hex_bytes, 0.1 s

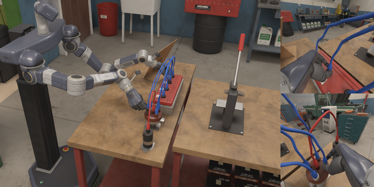R 47 995 1403, 63 77 8, 14 0 -99, 4, tips 16 34 124, 16 60 125, 7 46 62, -10 43 56, -22 42 51. L 206 1007 1773, 48 76 -43, -67 0 -74, 4, tips 16 -33 124, 16 -58 125, 7 -46 62, -10 -43 55, -22 -42 51. Base. Camera 1137, 0 54 84, 100 -1 0

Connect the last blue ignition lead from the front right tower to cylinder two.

805801804800800800FFF800800800800800800800800800800800800800800800800800800800800800FFF800800800800800800800800800800800800800800800800800800
